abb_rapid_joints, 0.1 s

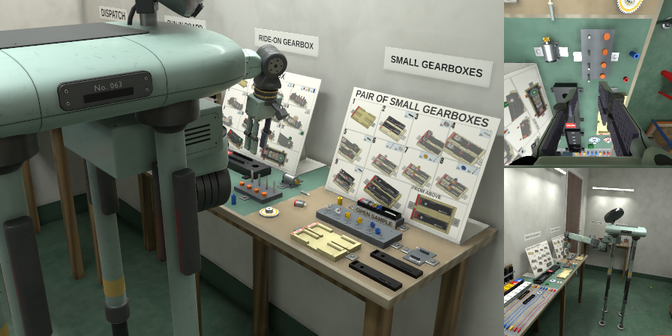R joints -85 109 81 106 81 98 69, 633 283 139, 0 22 -98, -100 0 0, 34. Torso joints 608. Base. Camera -285 -774 628, 60 71 -37, 76 -65 -1
MoveAbsJ [-85.3,108.7,81.2,105.6,81.4,97.9,69.1], vmax, fine, tool0;
g_MoveTo 34.0;
Set_torso [608.4];
Set_base [0.0,0.0,0.0];

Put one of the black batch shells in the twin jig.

MoveAbsJ [-87.9,106.8,81.7,98.4,81.2,97.3,78.7], vmax, fine, tool0;
Set_base [0.0,-0.1,0.0];
